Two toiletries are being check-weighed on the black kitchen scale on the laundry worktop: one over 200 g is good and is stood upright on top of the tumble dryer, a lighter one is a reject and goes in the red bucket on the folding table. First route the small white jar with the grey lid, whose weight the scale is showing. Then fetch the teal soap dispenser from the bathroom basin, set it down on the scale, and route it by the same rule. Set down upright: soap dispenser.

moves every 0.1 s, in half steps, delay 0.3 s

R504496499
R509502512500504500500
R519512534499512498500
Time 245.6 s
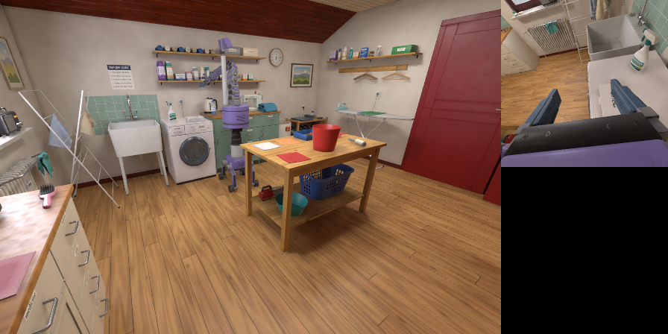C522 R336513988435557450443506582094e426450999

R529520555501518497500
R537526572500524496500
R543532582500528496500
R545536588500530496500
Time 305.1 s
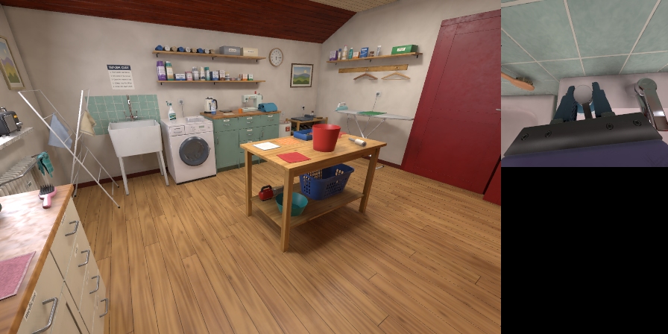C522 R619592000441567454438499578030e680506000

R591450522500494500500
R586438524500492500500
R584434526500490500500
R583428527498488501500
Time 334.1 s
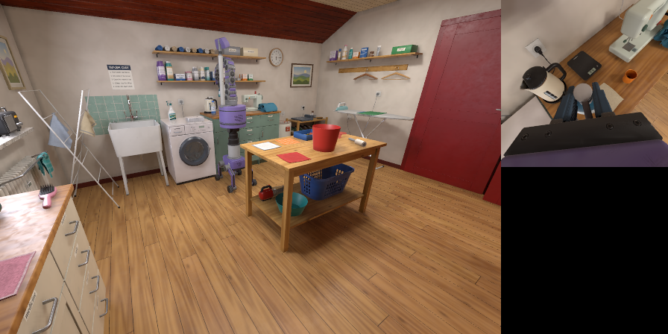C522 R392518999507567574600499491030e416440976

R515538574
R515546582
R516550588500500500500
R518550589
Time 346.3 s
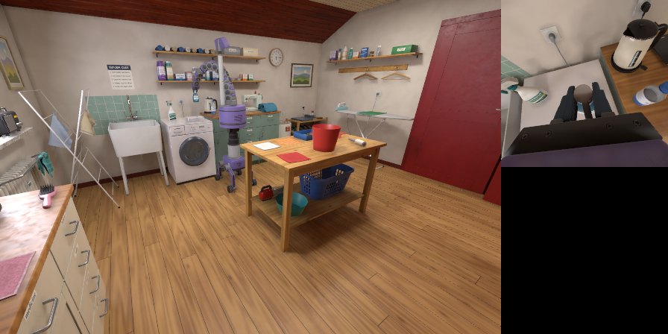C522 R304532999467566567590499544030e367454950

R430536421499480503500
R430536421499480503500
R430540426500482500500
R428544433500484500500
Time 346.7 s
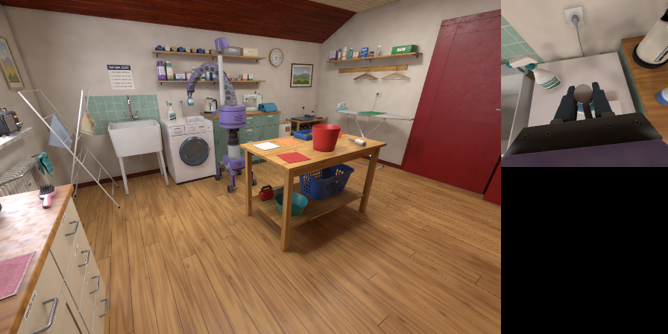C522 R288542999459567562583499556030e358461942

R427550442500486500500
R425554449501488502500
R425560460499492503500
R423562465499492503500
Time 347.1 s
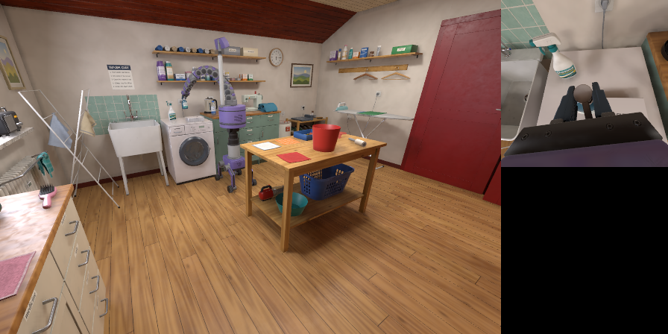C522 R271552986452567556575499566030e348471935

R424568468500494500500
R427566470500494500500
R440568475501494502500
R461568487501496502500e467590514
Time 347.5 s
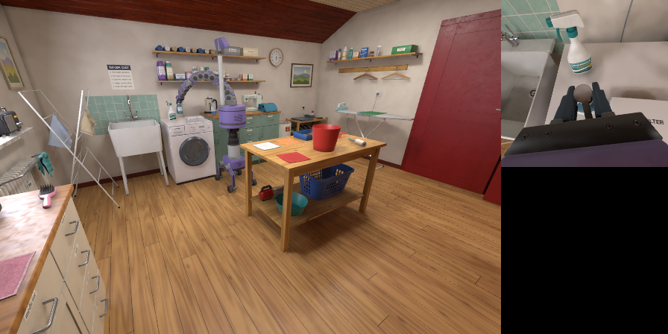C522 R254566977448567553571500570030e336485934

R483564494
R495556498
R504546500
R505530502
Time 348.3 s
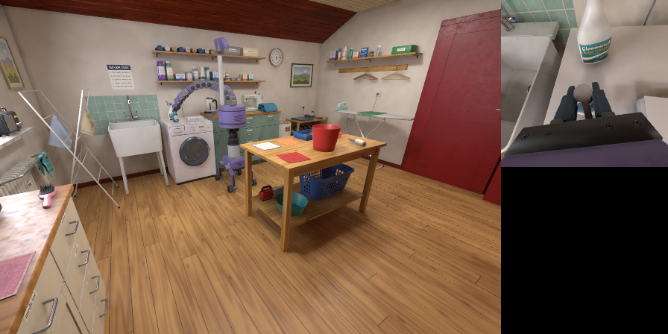C522 R241592973446567552569499572030e324513938

hold
hold
R506496500
hold
hold
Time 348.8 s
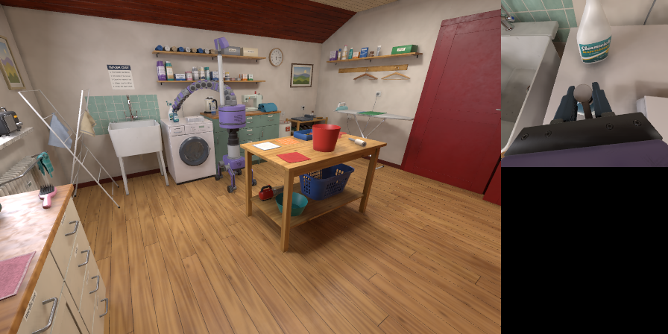C522 R241592973446567552569500572030e324514938

hold
R504496499
R504500499
R504506499
R504506499
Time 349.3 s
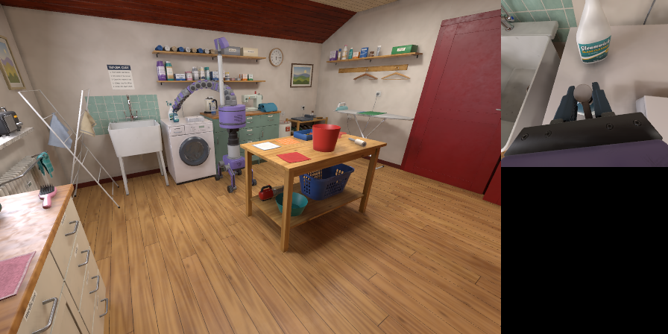C522 R242593973446567552569500572030e324514938

R504494499
hold
hold
hold
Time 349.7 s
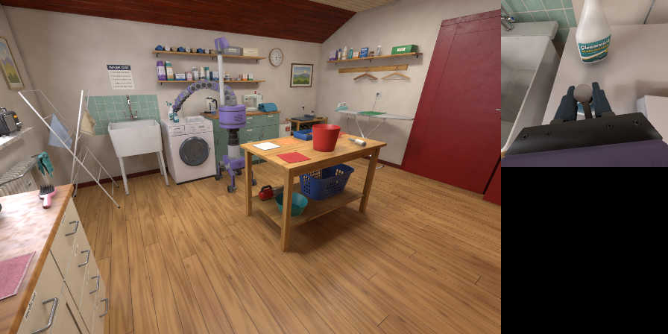C522 R242593973446566552569500572030e324515939

hold
hold
R502496499500500500530
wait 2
R504496499
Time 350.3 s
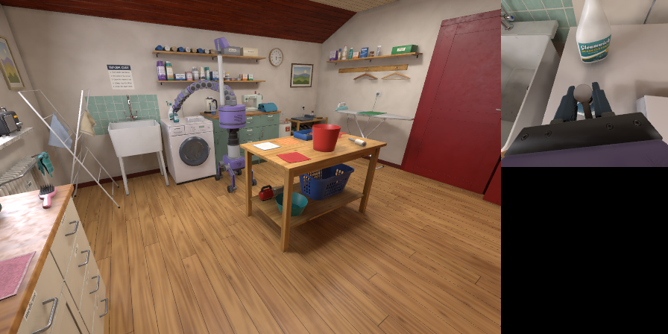C522 R242593973446567552569500572030e324514939

hold
hold
R507494495
R520484484
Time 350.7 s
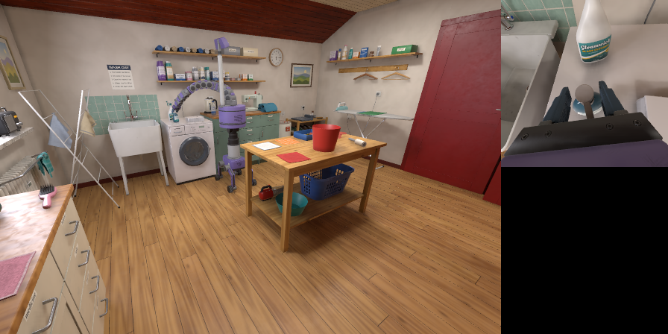C522 R241593973447567551569499572058e324514939

R534472470
R547460459
R552452455
R557452453
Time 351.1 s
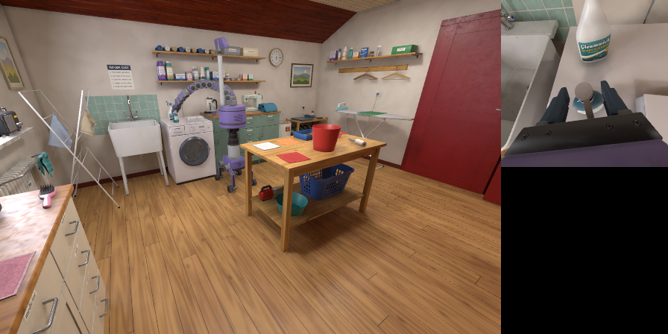C522 R243592971446567551569500572060e325513937

R554452450
R549458454
R543464461
R534472472
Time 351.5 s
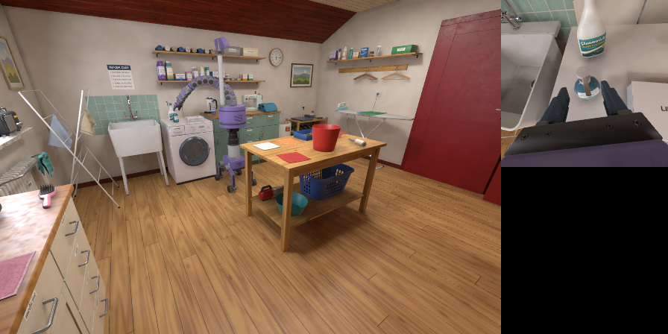C522 R253584962446567551569500573060e333501925

R525478480
R515488490
R507494495
hold
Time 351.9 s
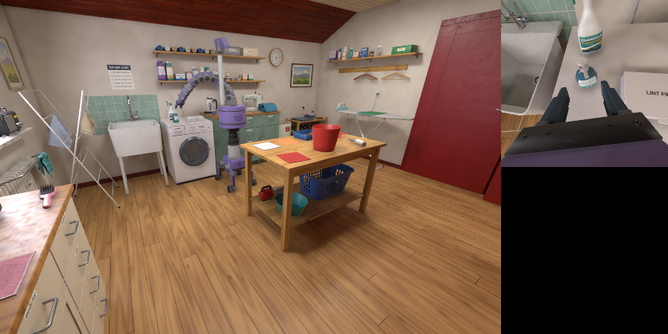C522 R262577953446567551569500573060e340493915

hold
hold
hold
hold
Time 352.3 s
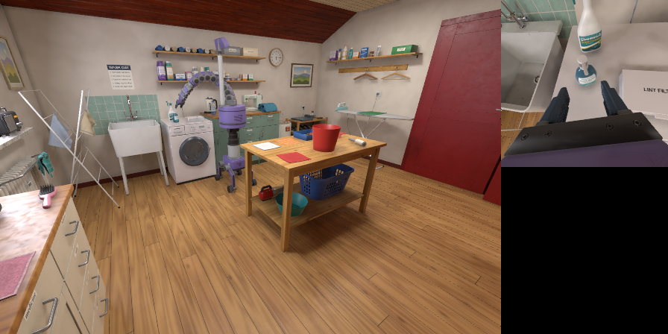C522 R263576952446567551569500573060e341492913

hold
hold
hold
hold
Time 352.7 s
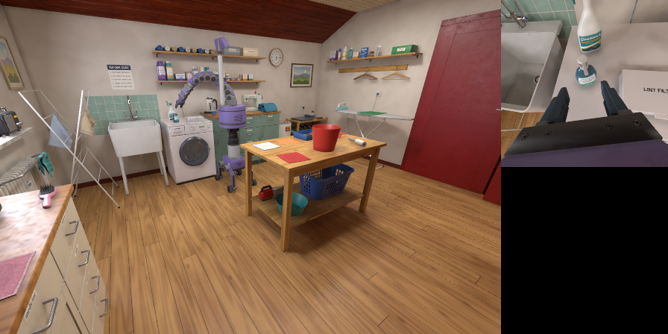C522 R263576952446567551569500573060e341492913

hold
hold
hold
hold
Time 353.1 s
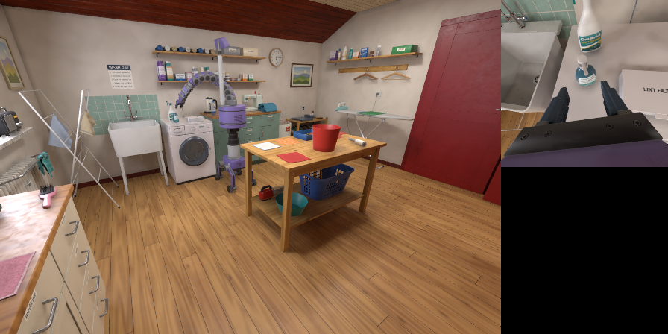C522 R263576952446567551569500573060e341492913

done
